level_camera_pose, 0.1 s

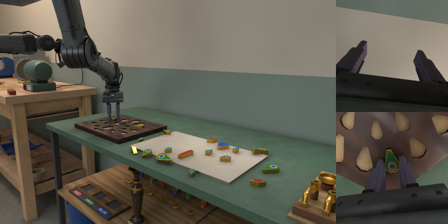R -259 289 1205, 0 100 1, -99 0 -13, 28. L -419 -16 1362, 69 17 71, -71 -4 70, 94. Base. Camera 323, 0 21 98, 100 -1 0
R435572551500600501401500487028 L395496591569517571429496570094 B500500500

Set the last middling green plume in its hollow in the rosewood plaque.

R435572551500600500401500487043
